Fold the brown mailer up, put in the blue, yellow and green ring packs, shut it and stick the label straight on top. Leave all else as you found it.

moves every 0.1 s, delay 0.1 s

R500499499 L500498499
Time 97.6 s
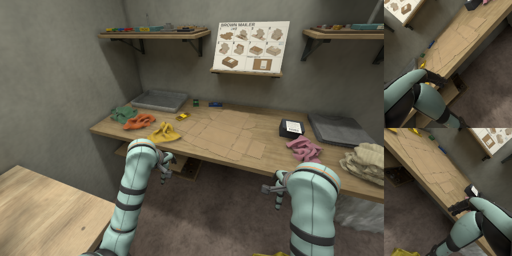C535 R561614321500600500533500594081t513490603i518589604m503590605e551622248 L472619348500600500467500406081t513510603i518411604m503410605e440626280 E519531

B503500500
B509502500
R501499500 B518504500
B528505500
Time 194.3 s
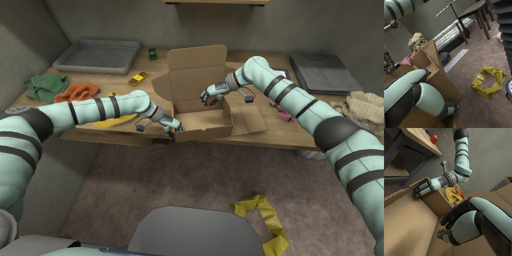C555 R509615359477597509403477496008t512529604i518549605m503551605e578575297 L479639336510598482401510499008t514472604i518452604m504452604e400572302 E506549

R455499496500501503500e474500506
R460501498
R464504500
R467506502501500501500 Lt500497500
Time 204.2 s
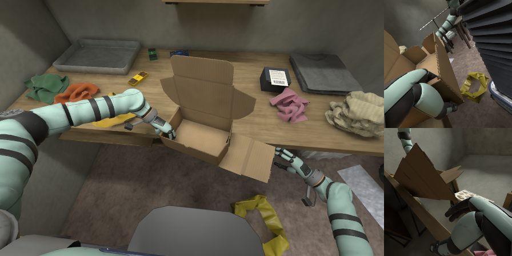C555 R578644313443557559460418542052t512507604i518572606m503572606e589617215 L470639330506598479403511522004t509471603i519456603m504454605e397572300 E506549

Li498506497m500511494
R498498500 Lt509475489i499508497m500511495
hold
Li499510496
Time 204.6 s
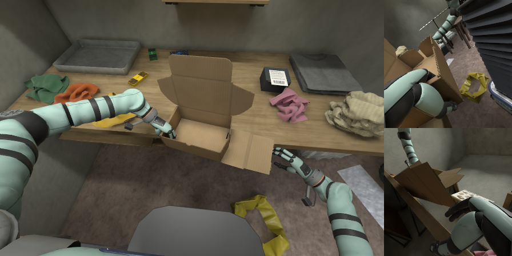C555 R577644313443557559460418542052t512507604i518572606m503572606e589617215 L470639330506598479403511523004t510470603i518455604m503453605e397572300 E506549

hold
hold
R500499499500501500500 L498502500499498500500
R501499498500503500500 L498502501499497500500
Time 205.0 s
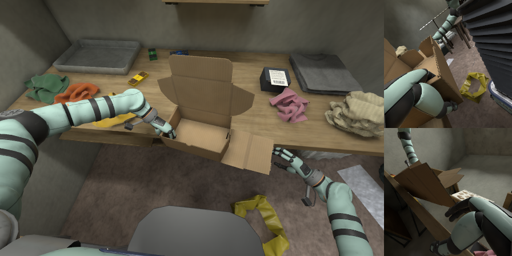C555 R578644313443557559461418542052t512507604i518572606m503572606e589617215 L470639330506598479403511522004t510470604i518455604m502453605e397572300 E506549

R502498498500503500500 L497502502499495501500t510475488m501510495
R502498498500503500500 L497502502499494502500
R502499498500503500500 L498503502499494503500
R502499498500503500500 L498503503498494503500e501495502
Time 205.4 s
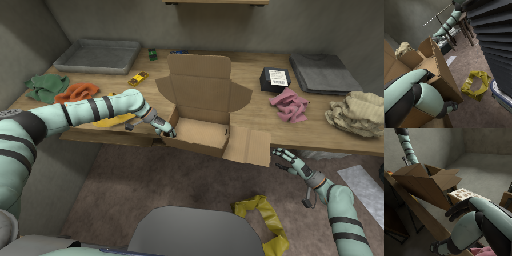C555 R579644312446557562463418544052t512507604i518572606m503572606e588617213 L470639331506598479402509516004t511470604i518455604m502453605e397572300 E506549

L497503503498495503500
L497504502498496504500
L498504501498497504500
L498504500498498504500i499510495m502508497
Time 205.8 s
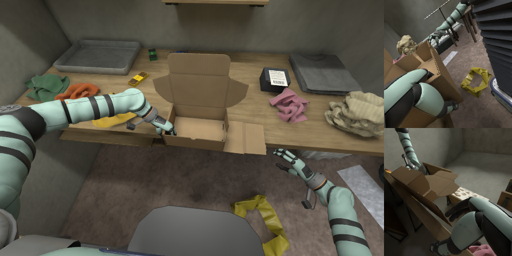C555 R579644312447557563464418544052t512507604i518572606m503572606e587617212 L470639333502598478401504510004t512470604i518454604m502454605e397570301 E506549

R499498500 L498504499497499504500
hold
L497505498498500502500i498511495m501509496
L497504498498500502500
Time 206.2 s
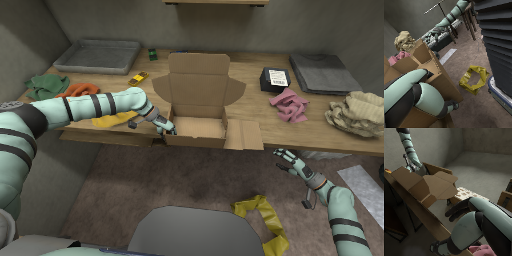C555 R580644312447557563464418544052t512507604i518572606m503572606e587617212 L470639333498597477400500509004t513470604i519454604m503454605e399568302 E506549

hold
hold
R498510510500494500500 Li499512494
R497520519500489499500
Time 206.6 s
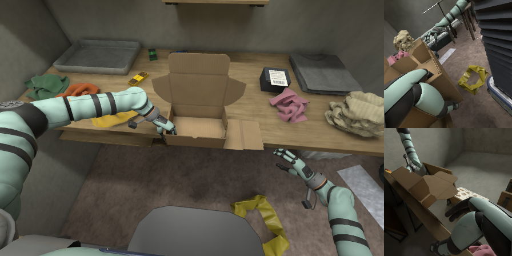C555 R579645313447557562463418544052t512507604i518572606m503572606e587617212 L470639333497597477400500510004t513470604i517454604m503454605e399568303 E506549

R494520517500491499500e498504537
R490515511499495500500
R485503509499496500500
R484491508500496499500 Li501513494
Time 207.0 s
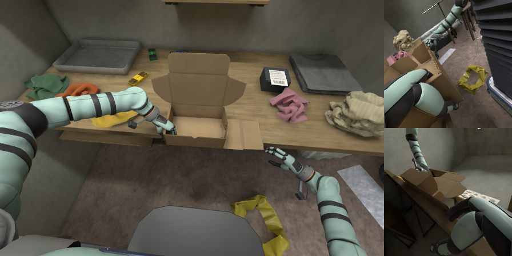C555 R576653319439557555458418539052t512507604i518572606m503572606e587619227 L470639332497597477400500510003t513470604i515454603m503454604e399568302 E506549

R488481506500496499500 L498504499
R491474504499496500500
R489469504499495499500
R487466504499493498500i502503499 Lm501507498
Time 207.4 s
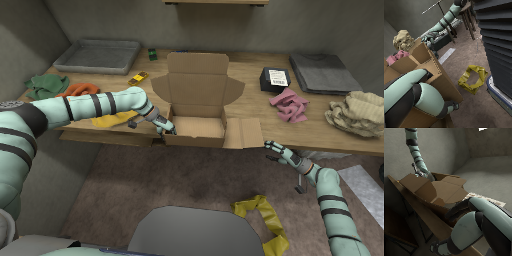C555 R571644321436558551456418537051t512507604i516570606m503572606e588618228 L470639333497597477400499510003t513471604i514455603m503455604e399568303 E506549

R485466505499491498500
R482467505499490498500
R479469505499489498500i502502500
R476471505500487499500 L498504498
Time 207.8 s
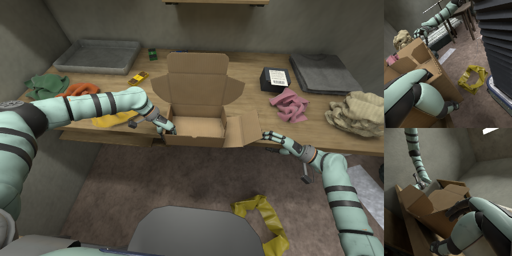C555 R565630323432560541449420532052t512507604i518572605m503572606e594615229 L470639333497597477400499509003t513471604i514455603m503455604e399568303 E506549

R474472505500486499500
R475475505499487499500 Lt506474488m500506498
R484485503500492499500
hold
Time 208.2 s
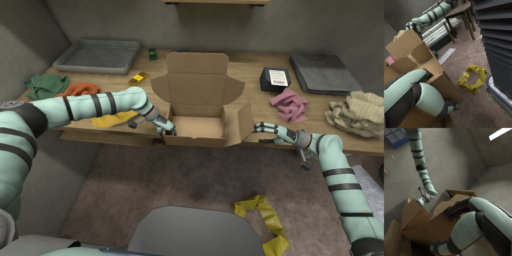C555 R555619325426562527442421522052t512507604i519572605m503572606e598612238 L470639332497597477400499510003t513471604i514455603m503455604e399568302 E506549

R499498499500500500500i500502501
hold
hold
Ri499501500
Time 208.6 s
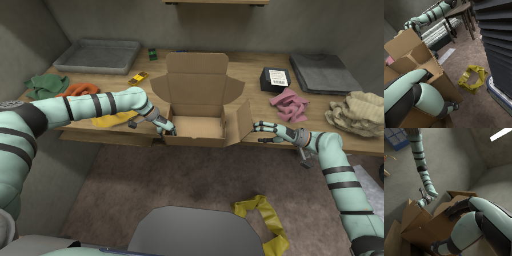C555 R555619325426562527442421521053t512507604i519573606m503572606e599611239 L470639332497597477400499510003t512471604i514455603m503455604e399568302 E506549

R496499502500499500500
R487498507500494501500i499500500
R477497511500490501500 Lt505474488i502513494
R473499513500489501500
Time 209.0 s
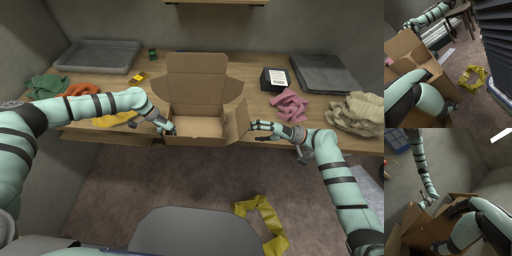C555 R551619327424561522442421518052t512507604i517572606m503572606e598611242 L470639332497597477400499510003t512471604i514455603m503455604e399568303 E506549

R473500512501490501500
R473502511501490501500i500500499
R476504510500491501500
R485502506500495500500
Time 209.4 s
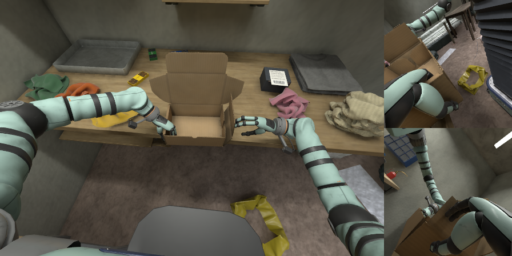C555 R539620331420559510442419508052t512507604i517572605m503572606e593610255 L470639332497597476400499510003t512471604i514455603m502455604e399568302 E506549

hold
Ri501501500
Lt505474488m501505499
hold
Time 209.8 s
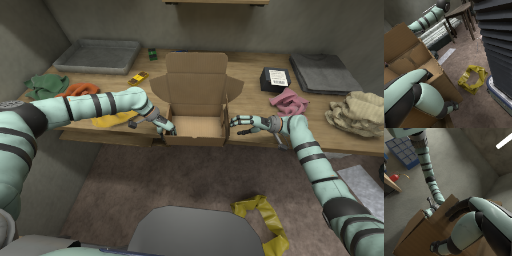C555 R537620332419559508442419506052t512507604i518572605m503572606e590609259 L470639332497597477400499510003t512471604i514455603m502455604e399568302 E506549

R496497501500499500500
R487492502500497501500
R479490503500495501500
R476495503500495498500
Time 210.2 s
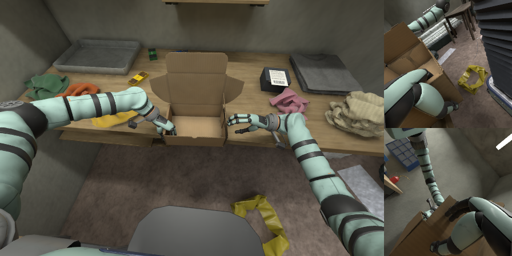C555 R533618333419558505442419504052t512507604i518572605m503572606e589609260 L470639332497597477400499509003t512471604i514455603m503455604e399568302 E506549

R478501502500496494500
R485502500500498488500i499500500m500502500
R491501500500500485500m500504500 Lt503474488
R493502499499500484500
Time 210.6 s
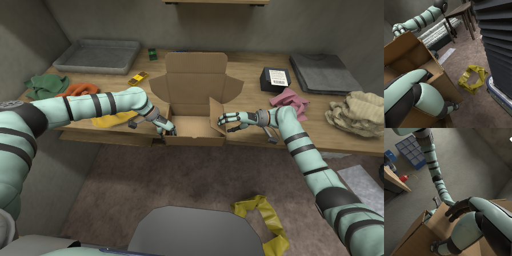C555 R526619334426568501432426501052t512507604i518573605m503570605e587608265 L470639332497597477400499509003t512471604i514455603m503456604e399568302 E506549

R493502500499500483500
R494503500500500483500
R494506500500500483500
R494511500500500483500
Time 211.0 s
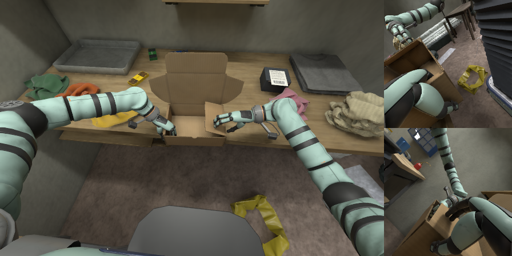C555 R524621334445584501416445502053t512507604i517573605m503573605e591604267 L470639332497597477400499509003t512471604i514455603m503456604e399568302 E506549

R495514499500500485500m500501501
hold
R499502500m500500501
hold
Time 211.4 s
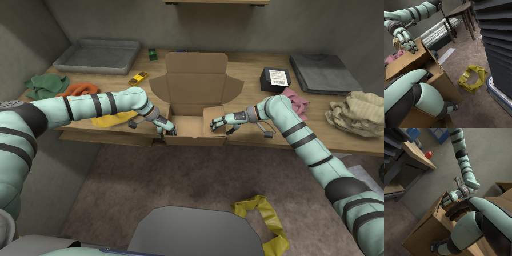C555 R524625334460592501408460502054t512507604i517573605m503574605e592602270 L470639332497597477400499509003t512471604i514455603m503456604e399568302 E506549

Rm500498500
R500499499499500499500i501499501
R499502500498499497500t500505501i500494501m500500499
R498508501496499491500t500506500i500494500
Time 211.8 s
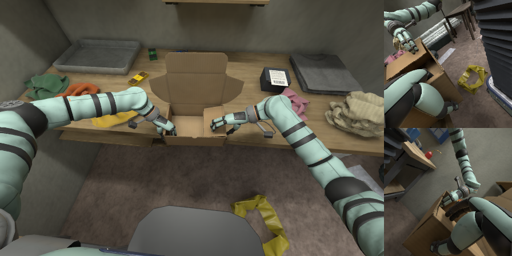C555 R524626334461592500408461502054t512507604i518572605m503574606e592601270 L470639332497597477400499510003t512471604i514455603m503456604e399568302 E506549

R498512502494499486500i500501500m500501500
R499513502493499483500t500504500
R499513501493499483500t500504500i500503500
R500511500493498484500 Lt503474488m500504500
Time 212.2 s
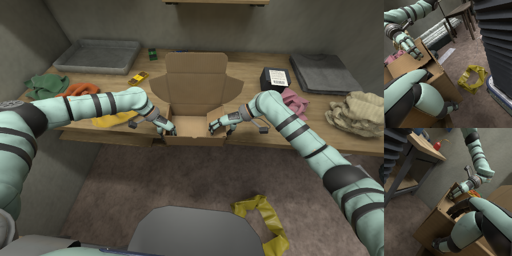C555 R524631334481598491402481503048t513513604i518573605m503575605e590597276 L470639332497597477400499509003t512471604i514455603m503455604e399568302 E506549

R500509500493498484500t500504500i499500500
R500507501493498485500i500501500
R501505501495498488500t500503500i500501500
R501502500497498494500t500503500i501500500
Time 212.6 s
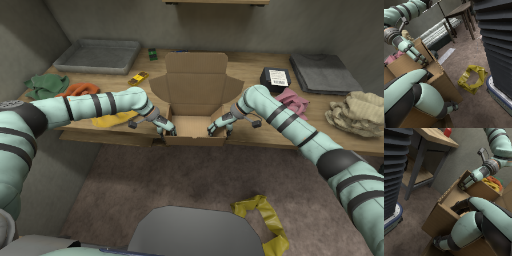C555 R525636334503598480400503501045t513517605i517574605m503575605e586591284 L470639332497597477400499510003t511471604i514455603m502455604e399568302 E506549

R501500499499500500500t500503500
R503500499500501504500t500503500i500499500
R504499500501502508500t500503500
R504499500501502510500t500503500
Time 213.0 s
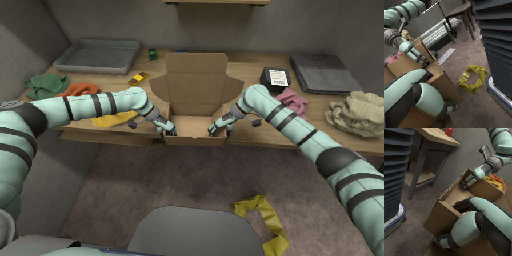C555 R525636334502598479400502501043t513520605i518575605m503576605e586590285 L470639332497597477400499510003t511471604i514455603m502455604e399568302 E506549

R504499500500502511500t500503500m500499500
R505500500500503511500t500503500i500499500m500499500
R504499500500503511500t500503500m501500500
R504499499500502510500t500503500i500499500m501500500
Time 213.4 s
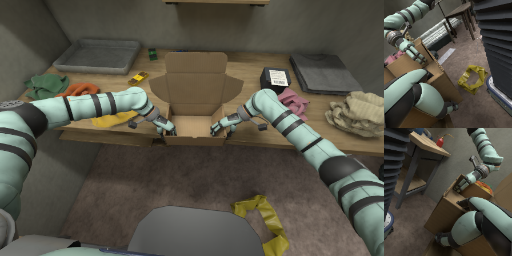C555 R527636334485597479401485505040t513523605i518575605m503577605e588594280 L470639332497597476400499510003t511471604i514455603m502455604e399568302 E506549

R503500499500501508500m500500499
R502499500500501505500t500502500i500499500m499500500
R501499500 Lt502474488m501503500
Rt499502500
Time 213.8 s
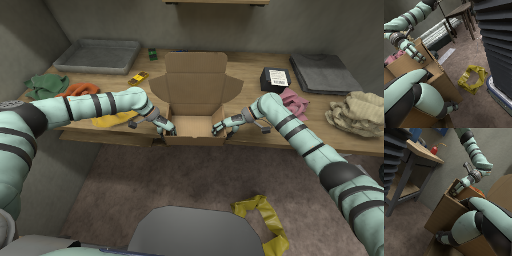C555 R528636334474594480403475507038t513526605i518576605m503578605e589597278 L470639332497597476400499510003t511471604i514455603m502455604e399568302 E506549

Rt499503500
Rm501500500
Rt500503500
Rt500503500
Rt500503500
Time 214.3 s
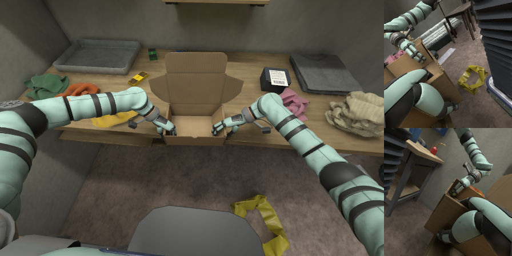C555 R528636334474594480403475507035t513530605i518576605m504579605e589597277 L470639332497597476400499509003t511471604i514455603m503455604e399568302 E506549

Rt500503500
Rt500503500
R498499500500500499500t501506498i500493501m499497500
R493500500500500495500t502514494i499487500m500494500
R490500500500499491500t502516493i499486500m500493500
R489499500500498487500t501515494i499492500m500496500
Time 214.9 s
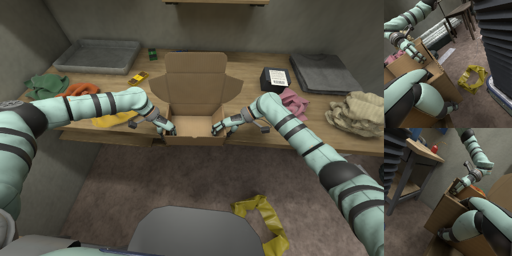C555 R527636334477595480403478507032t513530605i518573606m504576605e588596278 L470639332497597477400499509003t511471604i514455603m503456604e399568302 E506549

R489498500500497485500t501511496i500501500m500501500 Lt502473487m500504499
R489497499499497484500t500508497i500505500m500503500
R491497499499497486500t500507498m500504500
R494497500500498492500t500507498i500503500
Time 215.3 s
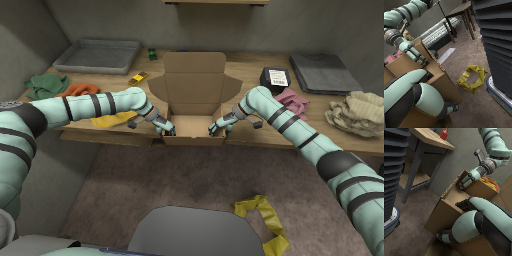C555 R525636334499598479400500503033t512526605i517569605m504574605e586591284 L469639332497597476400499509003t511472604i514456603m503456604e399568302 E506549

Rt501510497 Lm501502500
R498498499t501516496i500498500m500499500
Rt502523492i500495500m500497500
Rt503528489i500490500m500495500
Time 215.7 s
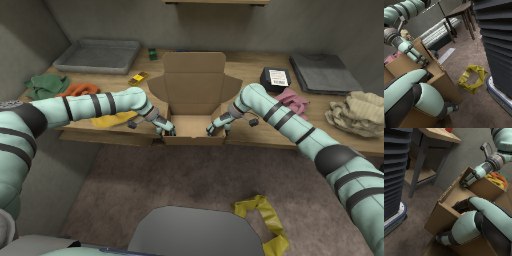C555 R524636334507597479400507501038t512524605i517573605m504576605e585590286 L470639332497597477400499509003t511472604i514456603m503456604e399568302 E506549

Rt504532485i500487499m500493499 Lm500503500
R497499499t504532485i500487499
R498499499500500503500
R499498500500501506500i500492499m500499500
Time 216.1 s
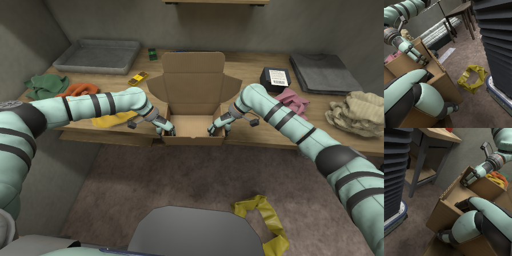C555 R525636334506598479400507501026t513529604i518567605m504570605e585590285 L469639332497597476400499509003t511473604i514456603m503457604e398568302 E506549

R500498500500502509500i500491499
R500499499500502511500t503527487
R500499499500503512500i499489499m500498500
R501498500500503512500t503524488m500497500
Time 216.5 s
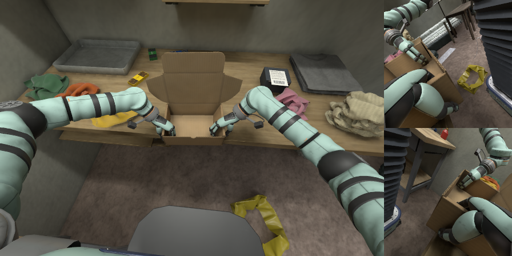C555 R526636334493597479400493504024t512532603i518568606m504570605e587593281 L469639332497597476400499509003t511473604i514456603m503457604e399568302 E506549

R501498500501502511500
R500499499501502510500
R500499499500502509500
R500498500500501506500t504522489m500497499
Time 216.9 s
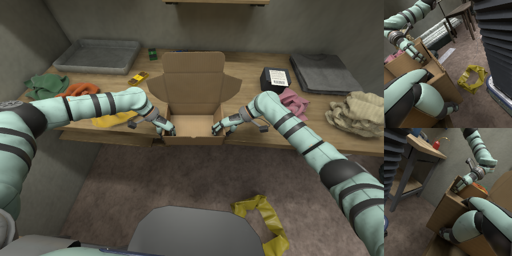C555 R527636334479596480402480507022t512534603i517568606m504570605e589596278 L470639332497597476400499509003t511472604i514456603m503457604e399568302 E506549

R500498499
Rt505521490
Ri500488498
hold
hold
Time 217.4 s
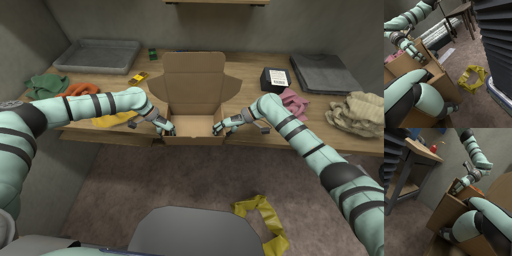C555 R527636334475595481403476508022t512535603i518568606m504570605e589597277 L470639332497597476400499509003t511472604i514456603m503457604e399568302 E506549

hold
R497499501499498495500
R495500502499496488500
R494500501499496485500
R494501499499496483500
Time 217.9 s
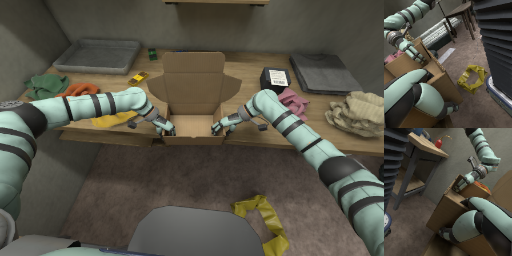C555 R526637335487597479401488504022t512534603i518567605m504569604e588594280 L469639332497597476400499509003t511473604i514456603m503457604e399568302 E506549

R495501499500496483500
R496501499500497485500i500490499m500499500 Lt502471486m500502500
R498502499500499494500
R500502499500501503500
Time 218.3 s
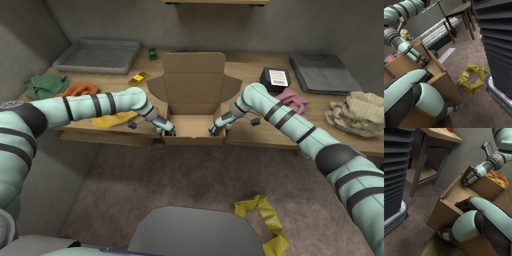C555 R526637335508597479400509500023t513532604i518567605m504569604e585589286 L470639332497597477400499509003t511472604i514456603m503457604e399568302 E506549

R501501499500502509500
R501500499500502511500
R501500499500502512500
R500499499500503513500t503527488i499486498m500494499
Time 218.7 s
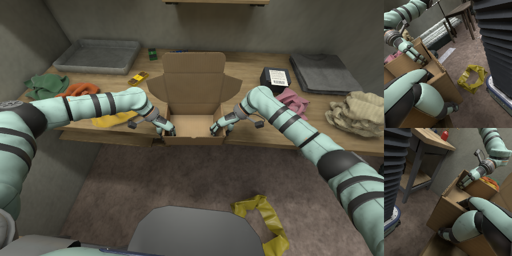C555 R526637335494598479400494503023t513533604i518567605m504570605e586592283 L469639332497597477400499509003t511472604i514456603m503457604e399568302 E506549

R500498499500503513500
R500498499500502512500
R500499499500502511500t504526487
R499499499500502509500
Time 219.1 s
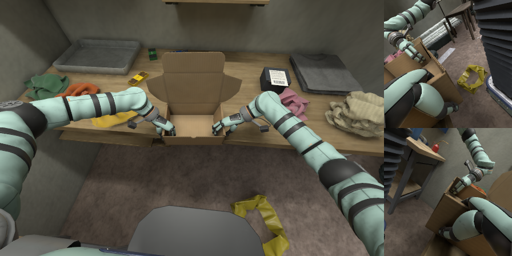C555 R527636335476595480403477506020t512535604i518566605m504568605e588596279 L469639332497597476400499509003t511472604i514456603m503457604e399568302 E506549

R498498500500502506500t504524488
hold
hold
R499496500500500501500 L499500498498500500500
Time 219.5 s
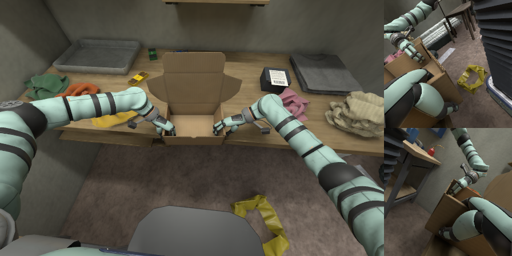C555 R527636335470594481405471508020t512534604i518565605m504567604e588597277 L470639332497597476400499509003t511472604i514456603m503457604e399568302 E506549

R500494499500500500500 L498498498
R505490496500502501500t505526487 L503493497498501500500
R510487491500503502500 L509489496499502500500
R513490489500504502500 L513492496500503500500
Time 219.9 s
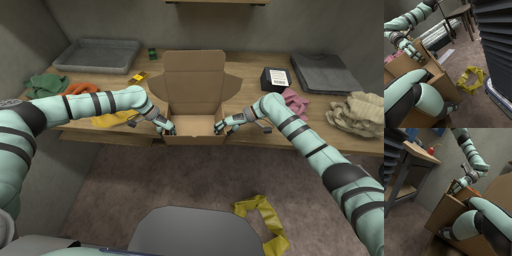C555 R528634333472594481404473510020t513534604i518565605m504567604e590596276 L471637331496597474401499510003t511471604i514455603m502455604e400567302 E506549

R514494489500504502500 L513497496500504500500
R514496490500504502500 L513499496499504500500
R512498491500504502500 L511499497499503500500
R507498495 L506500498500502500500
